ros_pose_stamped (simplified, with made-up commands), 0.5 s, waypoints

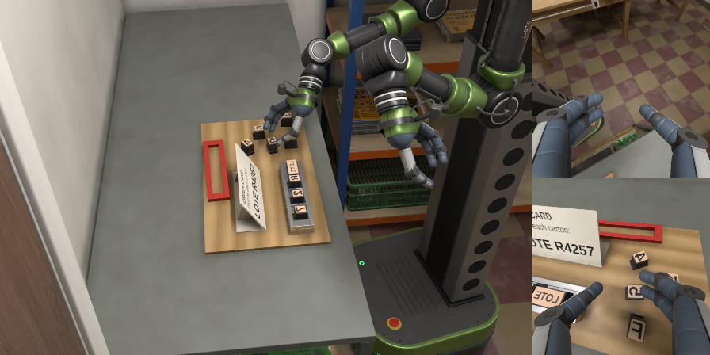R 483 -99 83, 67 5 -74, 8 -100 0, 50, tips 0 -34 145, 12 33 147, -12 33 147. L 319 390 321, -49 39 -78, 67 74 -5, 50, tips 0 34 145, 12 -33 147, -12 -32 147. Base. Camera 864 1147 1116, -20 -71 -68, -96 29 -2
right_pose: {position: {x: 0.4826, y: -0.0987, z: 0.0830}, orientation: {x: -0.933, y: -0.037, z: -0.359, w: 0.015}}
right_gripper: {position: 0.0498}
right_thumb: {thumb_x: 0.0000, thumb_y: -0.0340, thumb_z: 0.1449}
right_index: {index_x: 0.0115, index_y: 0.0326, index_z: 0.1466}
right_middle: {middle_x: -0.0115, middle_y: 0.0332, middle_z: 0.1465}
left_pose: {position: {x: 0.3191, y: 0.3899, z: 0.3213}, orientation: {x: -0.345, y: -0.879, z: -0.096, w: 0.316}}
left_gripper: {position: 0.0500}
left_thumb: {thumb_x: 0.0000, thumb_y: 0.0343, thumb_z: 0.1453}
left_index: {index_x: 0.0115, index_y: -0.0331, index_z: 0.1467}
left_middle: {middle_x: -0.0115, middle_y: -0.0325, middle_z: 0.1468}
base: {forward: 0.0000, left: 0.0000, turn_left: 0.000}

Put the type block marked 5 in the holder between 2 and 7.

right_pose: {position: {x: 0.4817, y: -0.1219, z: 0.0698}, orientation: {x: -0.930, y: 0.014, z: -0.368, w: -0.007}}
right_gripper: {position: 0.0508}
right_thumb: {thumb_x: 0.0000, thumb_y: -0.0343, thumb_z: 0.1450}
right_index: {index_x: 0.0115, index_y: 0.0334, index_z: 0.1466}
right_middle: {middle_x: -0.0115, middle_y: 0.0338, middle_z: 0.1466}
left_pose: {position: {x: 0.3196, y: 0.3899, z: 0.3212}, orientation: {x: -0.345, y: -0.879, z: -0.096, w: 0.316}}
left_gripper: {position: 0.0498}
left_thumb: {thumb_x: 0.0000, thumb_y: 0.0339, thumb_z: 0.1460}
left_index: {index_x: 0.0115, index_y: -0.0333, index_z: 0.1467}
left_middle: {middle_x: -0.0115, middle_y: -0.0326, middle_z: 0.1468}
base: {forward: -0.0001, left: -0.0001, turn_left: 0.000}
